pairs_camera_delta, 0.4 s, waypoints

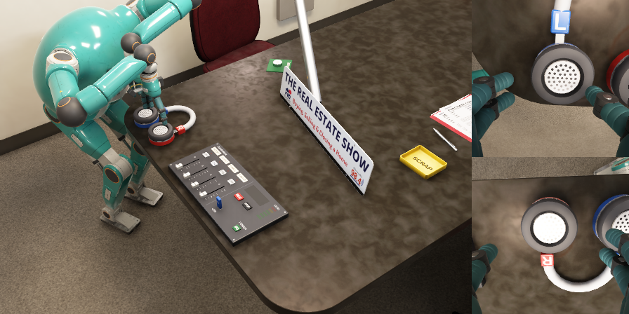R -284 -157 1862, 6 75 66, -55 -52 65, 112, tips 0 -66 146, 12 65 146, -12 61 147. L -354 -221 1971, 4 74 67, 54 54 -64, 75, tips 0 46 146, 12 -46 146, -12 -46 146. Base. Camera 1215, -5 -75 -66

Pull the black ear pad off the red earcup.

R: position x=+10 y=+12 z=+18 rotation rx=+0.2 ry=+0.3 rz=-0.1 grip=+1 thumb thumb_x=+0 thumb_y=+0 thumb_z=+0 index index_x=+0 index_y=+0 index_z=+0 middle middle_x=+0 middle_y=+4 middle_z=-1 | L: position x=-2 y=+3 z=+0 rotation rx=+0.1 ry=+0.3 rz=+0.1 grip=+1 thumb thumb_x=+0 thumb_y=+2 thumb_z=+0 index index_x=+0 index_y=-1 index_z=+0 middle middle_x=+0 middle_y=-1 middle_z=+0 | base forward=+0 left=+0 turn_left=+0.0
